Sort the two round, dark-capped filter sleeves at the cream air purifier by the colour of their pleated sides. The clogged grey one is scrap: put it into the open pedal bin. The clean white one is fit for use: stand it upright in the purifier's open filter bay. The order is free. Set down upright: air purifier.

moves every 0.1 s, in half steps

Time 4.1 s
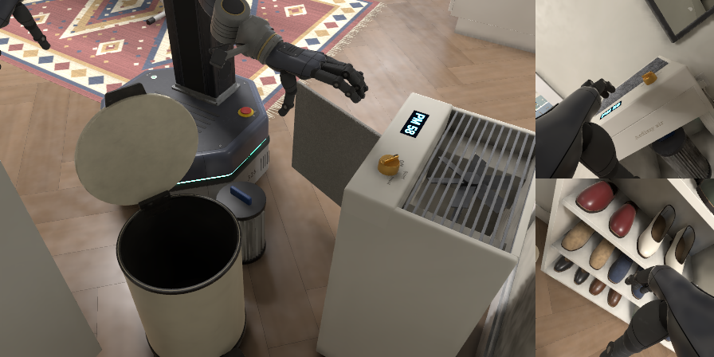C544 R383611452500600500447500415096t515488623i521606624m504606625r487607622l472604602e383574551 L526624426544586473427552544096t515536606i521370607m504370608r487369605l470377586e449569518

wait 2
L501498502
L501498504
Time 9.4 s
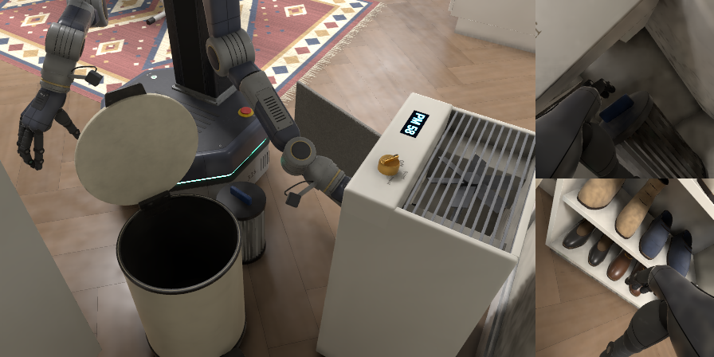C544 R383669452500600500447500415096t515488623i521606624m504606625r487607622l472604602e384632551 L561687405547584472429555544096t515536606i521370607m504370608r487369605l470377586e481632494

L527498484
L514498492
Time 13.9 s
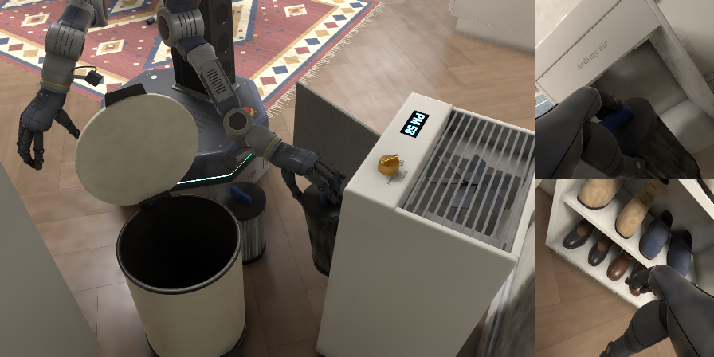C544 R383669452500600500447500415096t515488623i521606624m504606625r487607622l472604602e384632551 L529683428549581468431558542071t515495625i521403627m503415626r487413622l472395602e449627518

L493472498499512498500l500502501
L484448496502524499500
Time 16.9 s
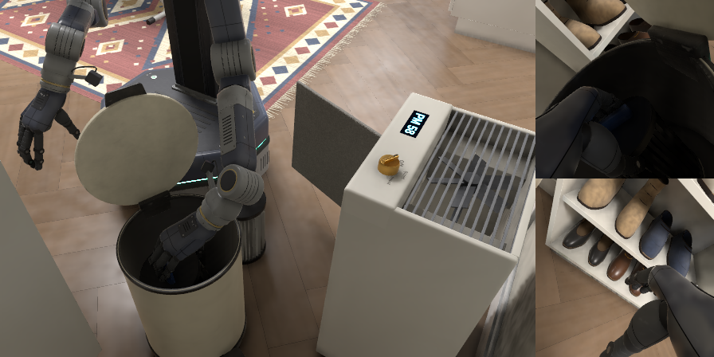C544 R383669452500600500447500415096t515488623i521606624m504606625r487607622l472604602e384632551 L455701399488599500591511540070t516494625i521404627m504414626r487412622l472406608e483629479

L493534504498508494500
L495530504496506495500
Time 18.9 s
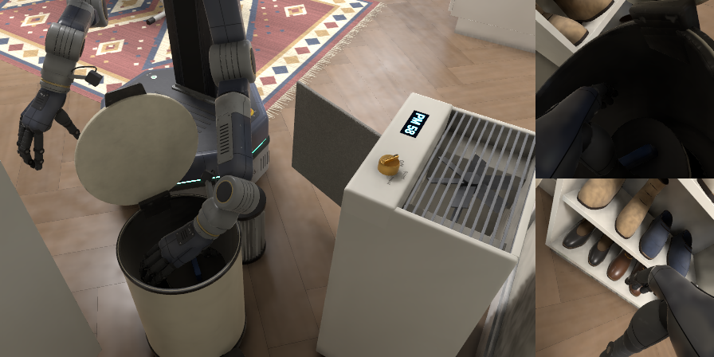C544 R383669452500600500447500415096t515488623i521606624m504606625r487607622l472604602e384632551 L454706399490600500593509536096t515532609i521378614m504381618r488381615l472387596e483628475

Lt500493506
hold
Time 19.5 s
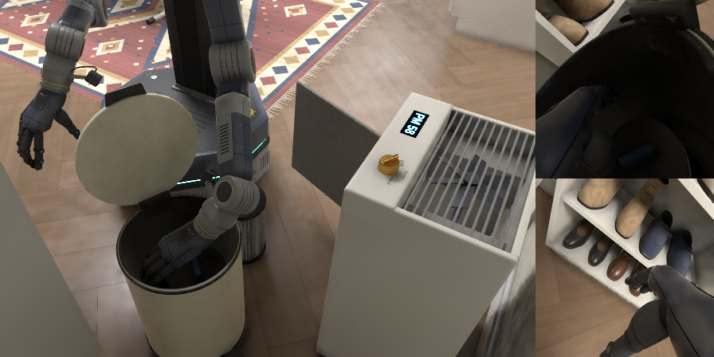C544 R383669452500600500447500415096t515488623i521606624m504606625r487607622l472604602e384632551 L454706399490600500593509536096t515524616i520382617m504381618r488382615l472385594e483628475

L498492501
L501474502
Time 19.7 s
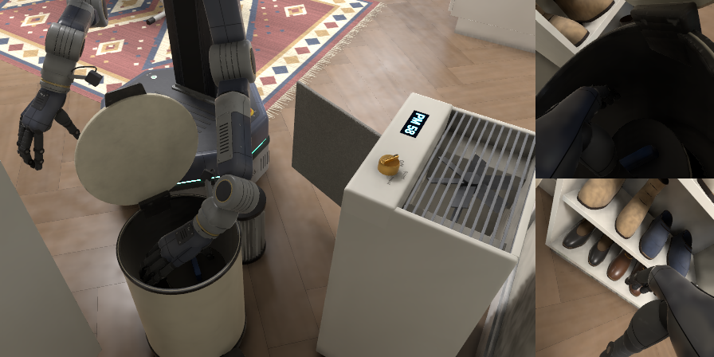C544 R383669452500600500447500415096t515488623i521606624m504606625r487607622l472604602e384632551 L454705399490600500593509536096t515524616i521382617m504381618r488382615l472385594e483628475

L502452501
L505426503499498502500
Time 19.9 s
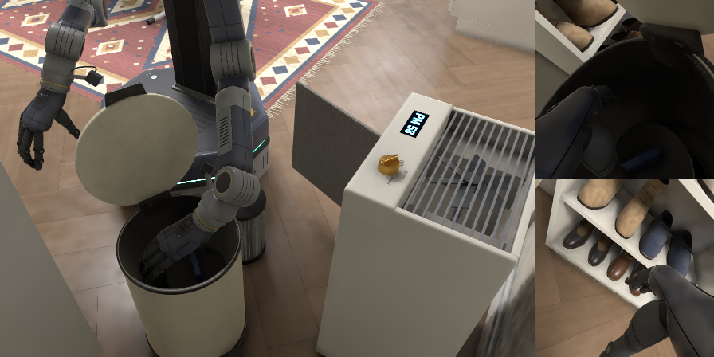C544 R383669452500600500447500415096t515488623i521606624m504606625r487607622l472604602e384632551 L454699399490599500593509536096t515524616i521382617m504381618r488382615l472385594e483628478

L509406504499496502500
L521400507499492502500
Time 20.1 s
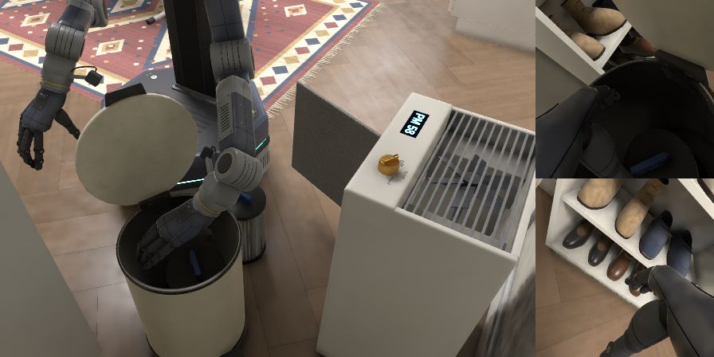C544 R383669452500600500447500415096t515488623i521606624m504606625r487607622l472604602e384632551 L455688400489599499592511538096t515524616i521382617m504381618r488382615l472385594e483630481

L530404512497486505500
L545420521493478506500
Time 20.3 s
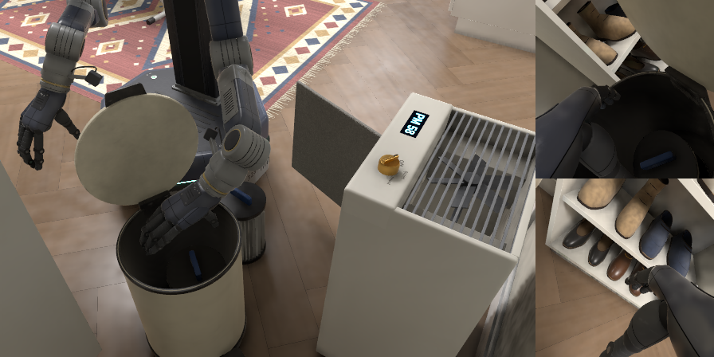C544 R383669452500600500447500415096t515488623i521606624m504606625r487607622l472604602e384632551 L458680401488599497590513542096t515524616i521382617m504381618r488382615l472385594e482631486

L557440526492472508500
L563462532492468508500
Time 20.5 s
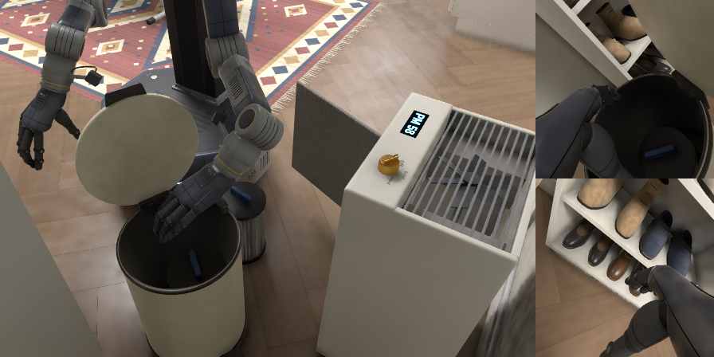C544 R383669452500600500447500415096t515488623i521606624m504606625r487607622l472604602e384632551 L466672404485598491583518553096t515524616i521382617m504381618r488381615l472385594e479632492

L563478539491466505500
L557492549490466503500
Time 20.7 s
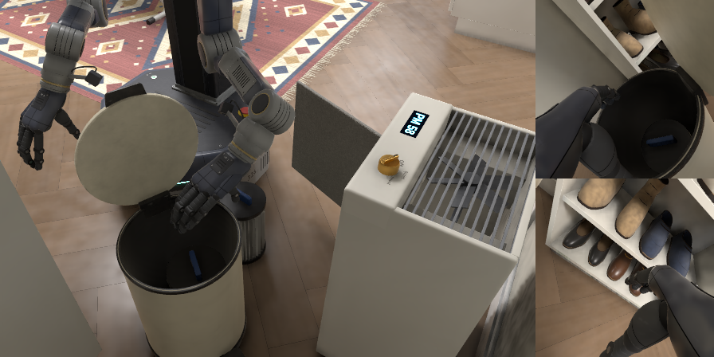C544 R383669452500600500447500415096t515488623i521606624m504606625r487607622l472604602e384632551 L473670409485598485574522563096t515524616i521382617m504381618r488381615l472385594e474632498

L551504558492466502500
L546514570496466499500
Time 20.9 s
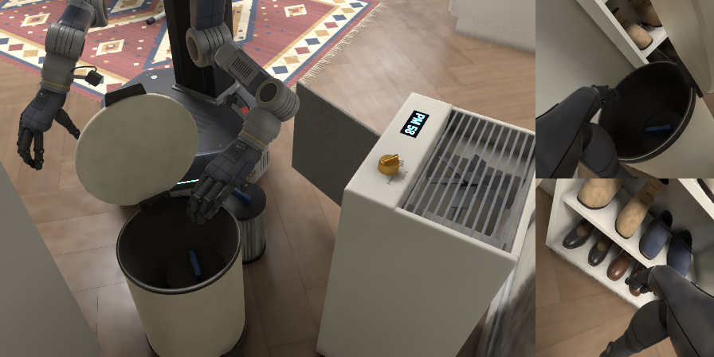C544 R383669452500600500447500415096t515488623i521606624m504606625r487607622l472604602e384632551 L478671415486597480565524572096t515524616i521382617m504381618r488381615l472385594e468632505

L539520581495466497500e417482558
L523524591494468493500
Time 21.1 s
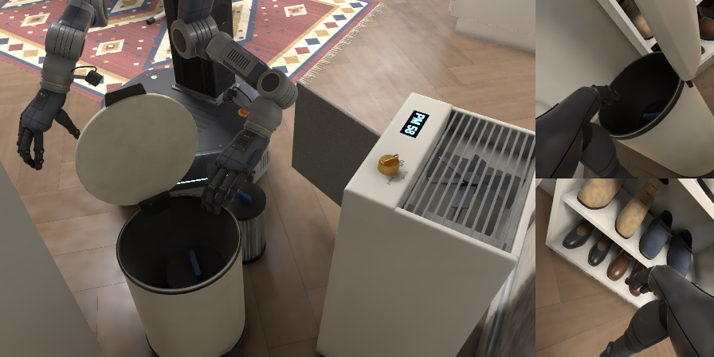C544 R383669452500600500447500415096t515488623i521606624m504606625r487607622l472604602e384632551 L482674425490597476556525579096t515524616i521382617m504381618r488382615l472385594e459630512

L510526597494472487500
L503532601496476485500
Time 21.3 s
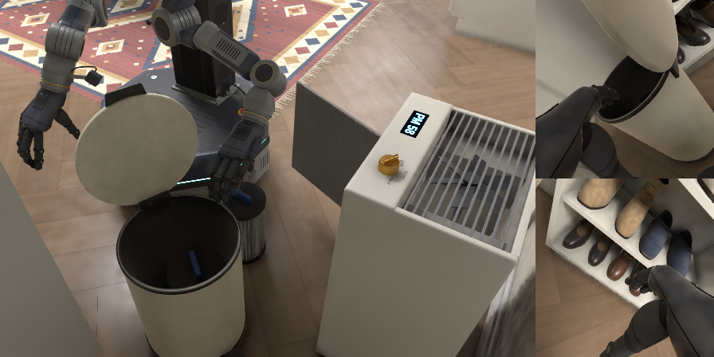C544 R383669452500600500447500415096t515488623i521606624m504606625r487607622l472604602e384632551 L483677436498596474549524584096t515524616i521382617m504381618r488382615l472385594e447626519

L501536599494482487500e416448540
L503544595495488491500e439460521
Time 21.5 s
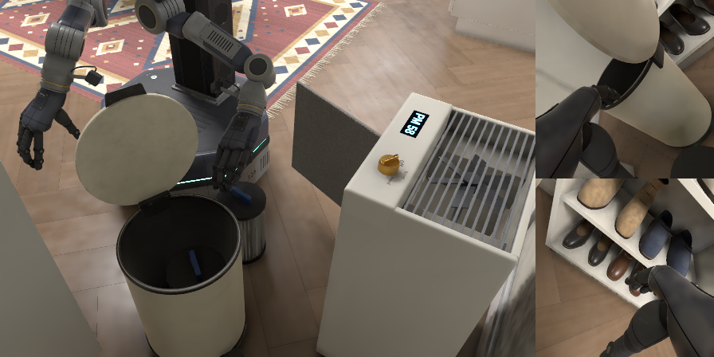C544 R383669452500600500447500415096t515488623i521606624m504606625r487607622l472604602e384632551 L483681446504596472544524586096t515524616i521382617m504381618r488381615l472385594e438620523

L509552591498494492500e465476508
L513558586499500496500e487492499
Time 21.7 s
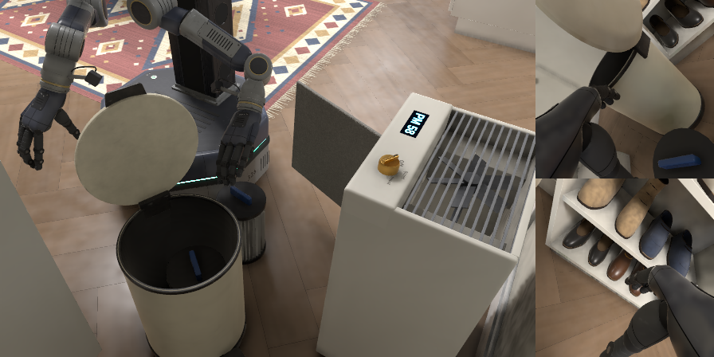C544 R383669452500600500447500415096t515488623i521606624m504606625r487607622l472604602e384632551 L484686454506596471543523587096t515524616i521382617m504381618r488382615l472385594e433617524

L516558579498502499500
L516550564498504501500
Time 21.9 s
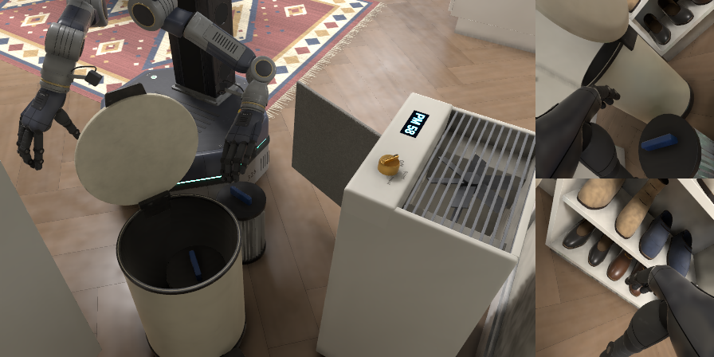C544 R383669452500600500447500415096t515488623i521606624m504606625r487607622l472604602e384632551 L486694465507595470544525586096t515524616i521382617m504381618r488382615l472385594e434617524

L513538546
L507520525500502500500
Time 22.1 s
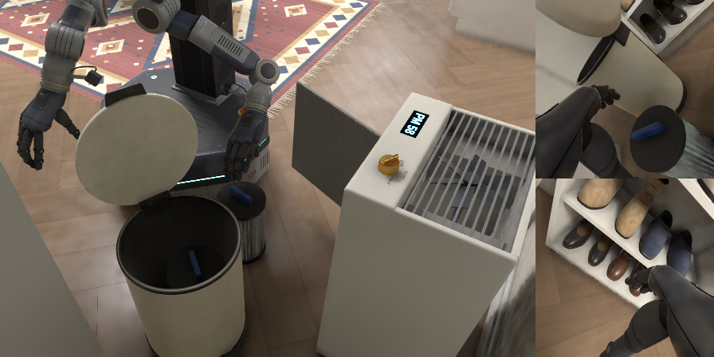C544 R383669452500600500447500415096t515488623i521606624m504606625r487607622l472604602e384632551 L487697469506595469545525586096t515524616i521382617m504381618r488382615l472385594e436619523

L502506508
hold
L500500500
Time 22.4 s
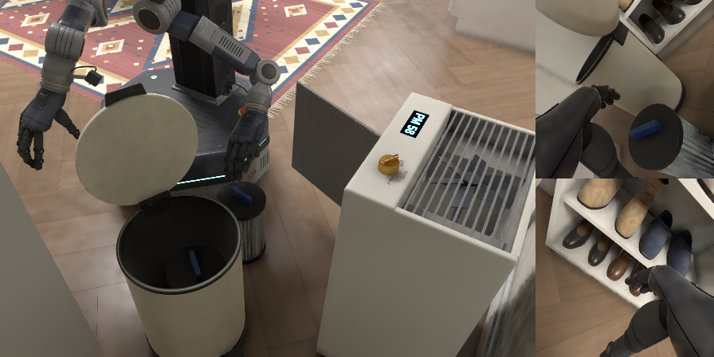C544 R383669452500600500447500415096t515488623i521606624m504606625r487607622l472604602e384632551 L487698469506595469545525586096t515524616i521382617m504381618r488382615l472385594e436619523

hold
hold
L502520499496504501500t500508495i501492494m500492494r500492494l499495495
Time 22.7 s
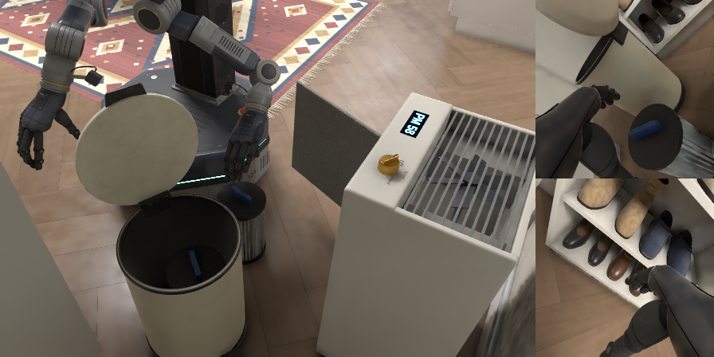C544 R383669452500600500447500415096t515488623i521606624m504606625r487607622l472604602e384632551 L487698469506595469545525586096t515524616i521382617m504381618r488382615l472385594e436619523

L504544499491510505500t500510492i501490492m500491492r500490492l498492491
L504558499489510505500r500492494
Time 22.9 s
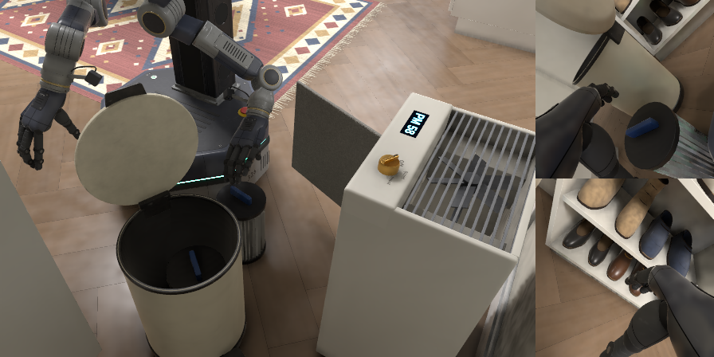C544 R383669452500600500447500415096t515488623i521606624m504606625r487607622l472604602e384632551 L487702469503594466548528583096t515531612i521376613m504375613r487375610l471382591e440622521

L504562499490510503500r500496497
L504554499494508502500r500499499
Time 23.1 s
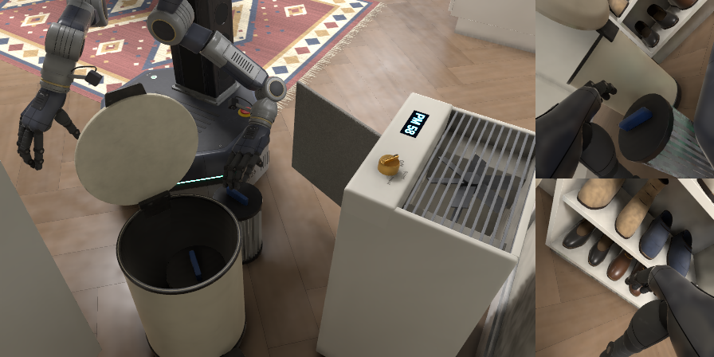C544 R383669452500600500447500415096t515488623i521606624m504606625r487607622l472604602e384632551 L488709468501593462551532580096t515534608i521372609m504373610r487372607l471380589e445625519

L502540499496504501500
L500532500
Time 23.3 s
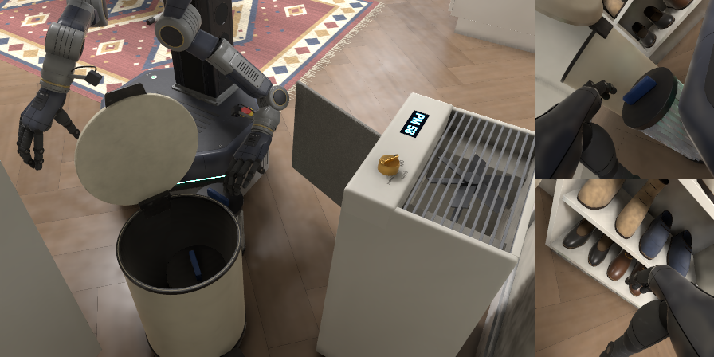C544 R383669452500600500447500415096t515488623i521606624m504606625r487607622l472604602e384632551 L488714468500592460552534578096t515534608i521372609m504372610r487372607l471379589e449627516

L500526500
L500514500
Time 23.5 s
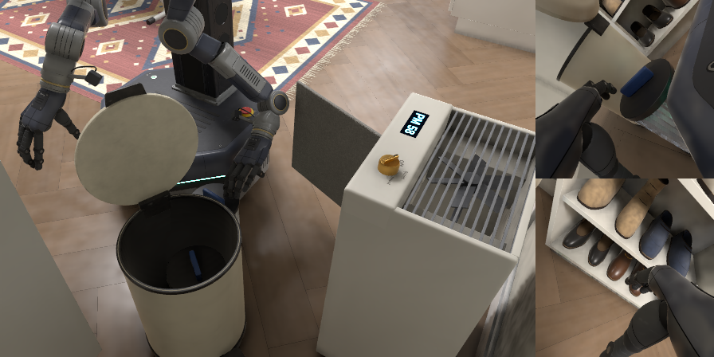C544 R383669452500600500447500415096t515488623i521606624m504606625r487607622l472604602e384632551 L488717468500592460552534578096t515534608i521372609m504372610r487372607l471379589e451628515

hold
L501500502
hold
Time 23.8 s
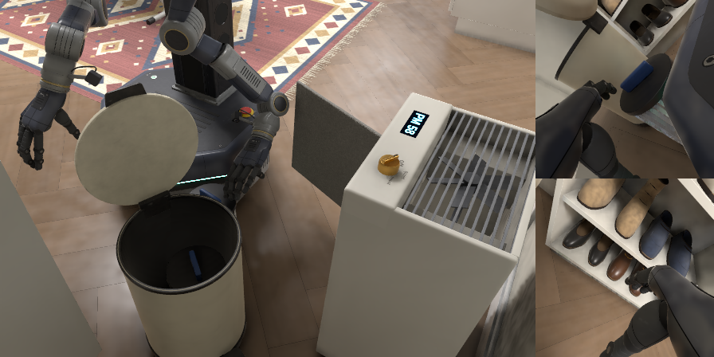C544 R383669452500600500447500415096t515488623i521606624m504606625r487607622l472604602e384632551 L488718468500592461552534578096t515534608i521372609m504372610r487372607l471379588e451628514

L498498501501502502500
L485486498502508506500
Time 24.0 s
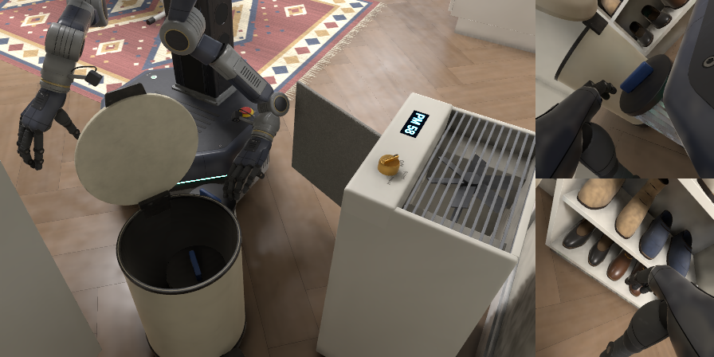C544 R383669452500600500447500415096t515488623i521606624m504606625r487607622l472604602e384632551 L487717468498592461553534578096t515534608i521372609m504372610r487372607l471379588e451628514

L470474496501512512500
L453480494503518518500e495498505
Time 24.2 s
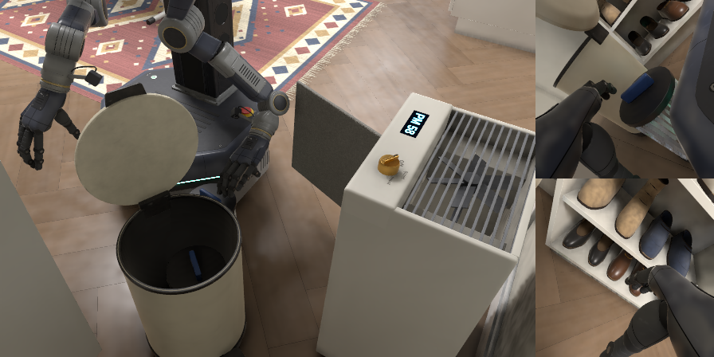C544 R383669452500600500447500415096t515488623i521606624m504606625r487607622l472604602e384632551 L483714468491592462555536575096t515534608i521372609m504372610r487372607l471379588e450627516

L442494491505522519500
L448504492505520517500
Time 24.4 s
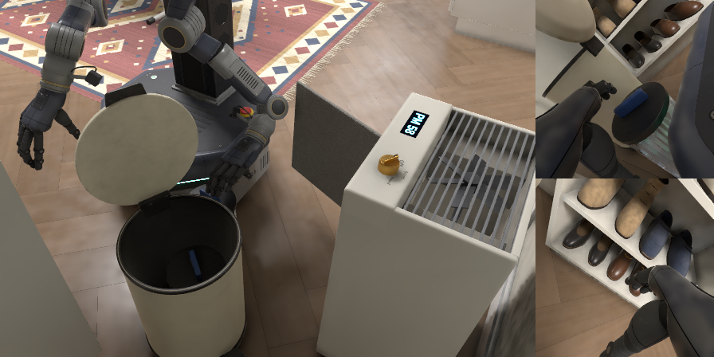C544 R383669452500600500447500415096t515488623i521606624m504606625r487607622l472604602e384632551 L476714467482592465559539571096t515534608i521372609m504372610r487372607l471379588e450627516

L459508495504516515500
L472516495503510512500
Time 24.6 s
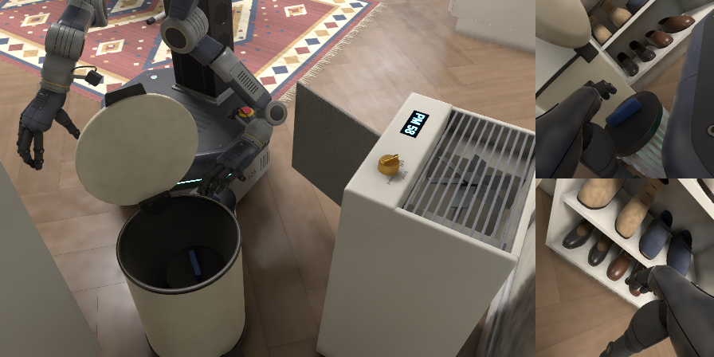C544 R383669452500600500447500415096t515488623i521606624m504606625r487607622l472604602e384632551 L473715466476591467560540569096t515534608i521372609m504372610r487372607l471379588e452628516

L481520497500506508500
L492514500
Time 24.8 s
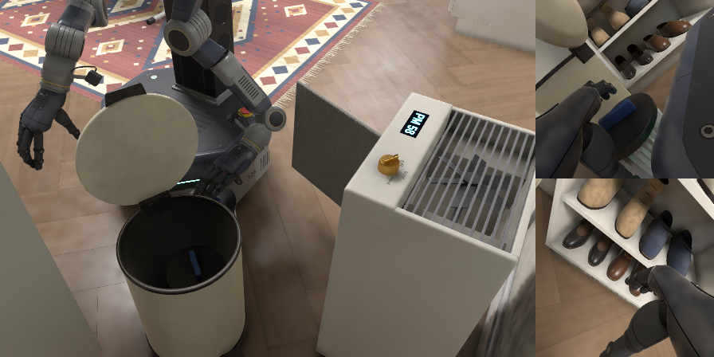C544 R383669452500600500447500415096t515488623i521606624m504606625r487607622l472604602e384632551 L470718466472591468560542568096t515534608i521372609m504372610r487372607l471379588e454629515

L498504501500502500500
hold
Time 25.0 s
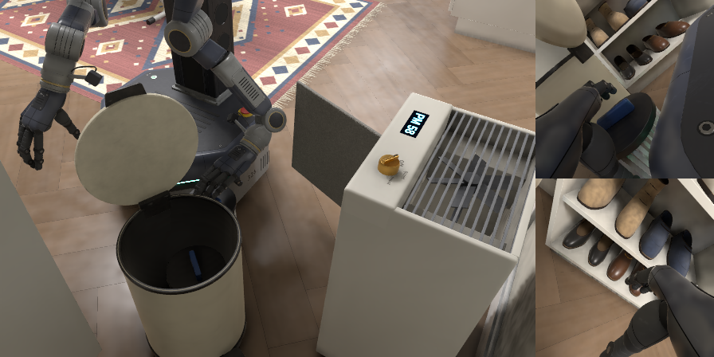C544 R383669452500600500447500415096t515488623i521606624m504606625r487607622l472604602e384632551 L470718466472591469561542567096t515534608i521372609m504372610r487372607l470379588e455629514

hold
Lt500498502i500506504m500504503r500504504l501505505
Lt500491508i500514510m500511509r500512509l501512511
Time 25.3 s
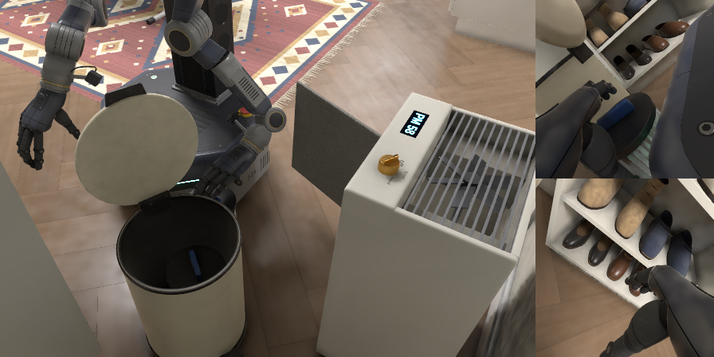C544 R383669452500600500447500415096t515488623i521606624m504606625r487607622l472604602e384632551 L470718466472591469561542567096t515534608i521373610m504373611r487372607l471380589e455629514

Lt500489509m500511509r500513509l501512510
Lt500490507i500512508m500512508r500513509l500511508
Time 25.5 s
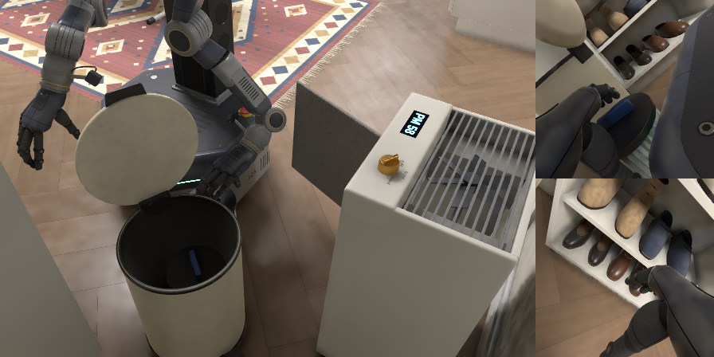C544 R383669452500600500447500415096t515488623i521606624m504606625r487607622l472604602e384632551 L470718466472591469561542567096t515527615i521383617m504381618r487382614l472390598e455629514

Lt501493504i500512507m500512508r500512507l500512507
Li500511506m500512506r500511505l500510505
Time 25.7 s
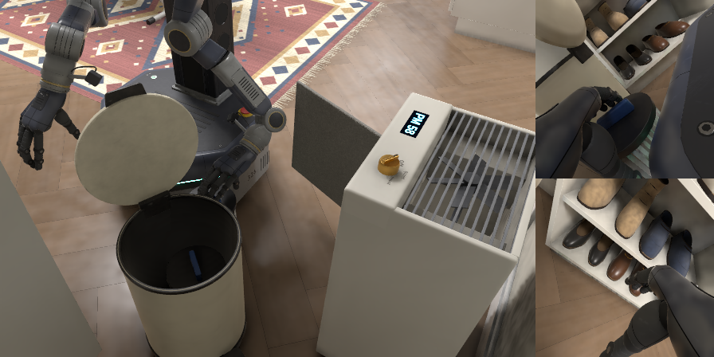C544 R383669452500600500447500415096t515488623i521606624m504606625r487607622l472604602e384632551 L470718466472591469561542567096t515522618i521389621m504388622r487388619l472399604e454629514

Lt500496502i500512504m500512503r500513502l500511505
Lt500494504i499500500m500513501r500511501l500512503
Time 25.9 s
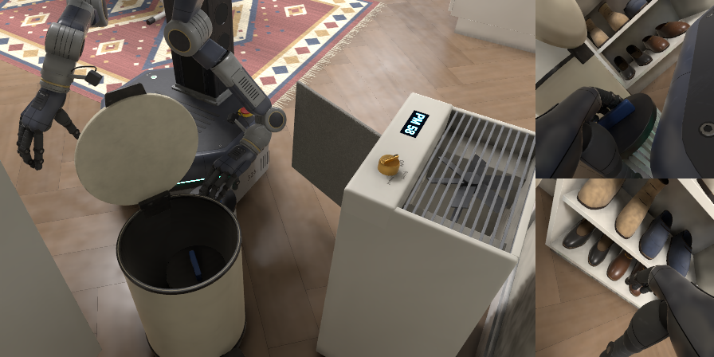C544 R383669452500600500447500415096t515488623i521606624m504606625r487607622l472604602e384632551 L470718466472591468561542567096t515519619i522394624m504396625r488396621l473405607e454629514

Lt500492504m500512500r500513500l500511502
L501504502t500488504i500496499m500512500r500513500l500506502
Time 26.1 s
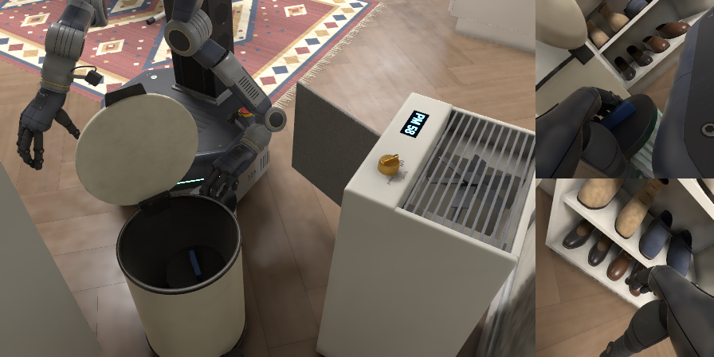C544 R383669452500600500447500415096t515488623i521606624m504606625r487607622l472604602e384632551 L470717465472590468561543567096t515515622i521393624m504404625r488404622l473408608e454629514

Lt500487503m500512500r500499500l500505501
Lt500489501m500499500r500497500l500508501
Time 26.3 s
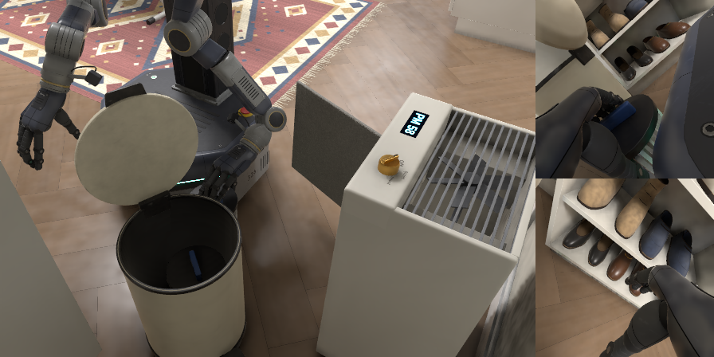C544 R383669453500600500447500415096t515488623i521606624m504606625r487607622l472604602e384632551 L470717466472590467561543567092t515507624i521392623m504409625r488407621l473408608e454629514

Lt500487500
Lt500489500
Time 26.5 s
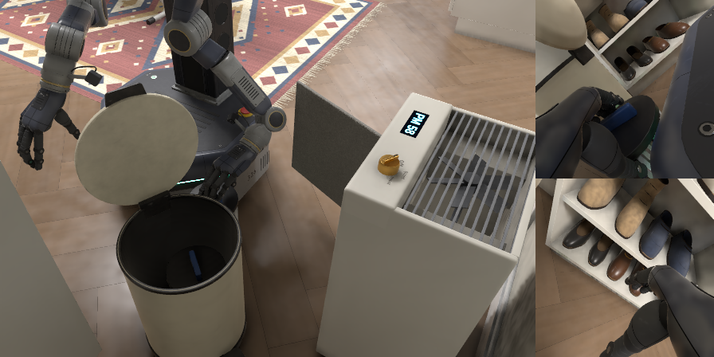C544 R383669453500600500447500415096t515488623i521606624m504606625r487607622l472604602e384632551 L470718466472590467561543567085t515500624i521392623m504408625r487404621l474409607e454629514

hold
Lt500494501i500506502m500504500r500502500l499496500
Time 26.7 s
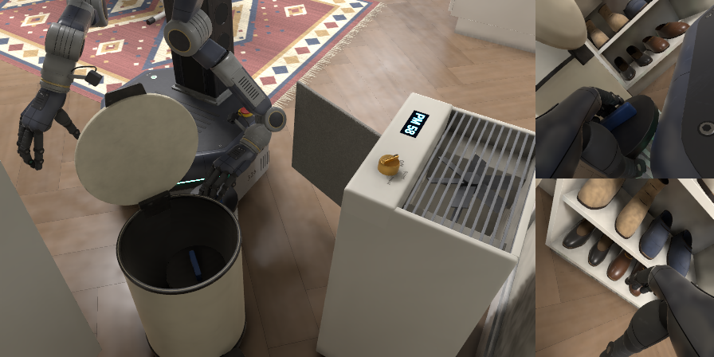C544 R383669453500600500447500415096t515488623i521606624m504606625r487607622l472604602e384632551 L470718466472590468561543567083t516497624i521392623m504406625r487403621l473409607e454629514

hold
Lt499494500i500506502m500505500l499499500
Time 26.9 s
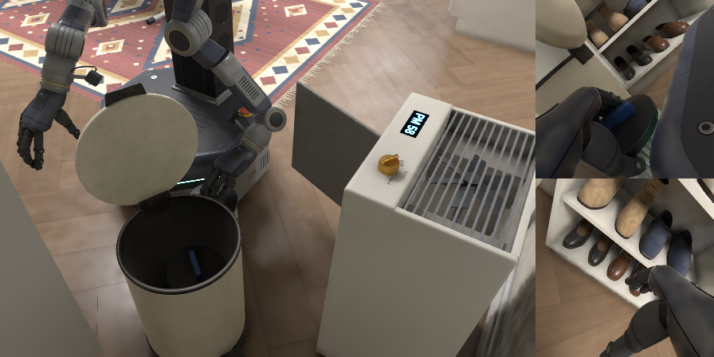C544 R383669452500600500447500415096t515488623i521606624m504606625r487607622l472604602e384632551 L470718466472591468561542567078t516495625i521396625m504408625r487405621l473404607e454629514

Lt499494500i500505502m500504500r500502500l499501500
Li500503501l499502501
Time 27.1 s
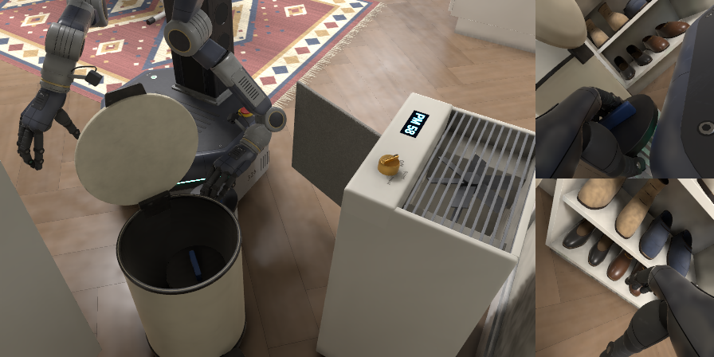C544 R383669452500600500447500415096t515488623i521606624m504606625r487607622l472604602e384632551 L470718466472591468561542567077t516495625i521397625m504409625r487405621l473405607e454629514

Lt500493500i499504501m500504500l499503501
L502500499t500491500r500502500
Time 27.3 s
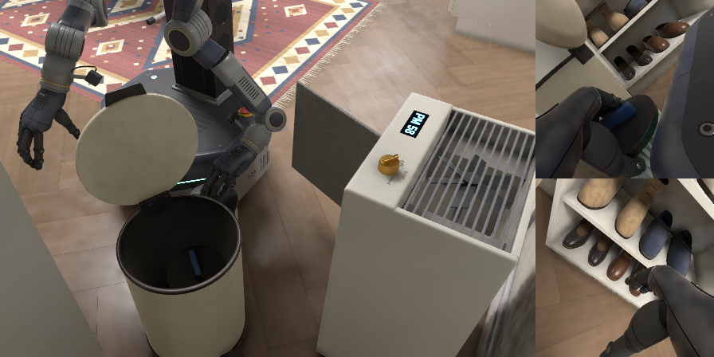C544 R383669452500600500447500415096t515488623i521606624m504606625r487607622l472604602e384632551 L470718466472591468561542567077t516495625i521397625m504409626r487406621l473405607e454629514

L505480496502494499500t500490500l500501500
L512460492502486499500r500502500l500502501
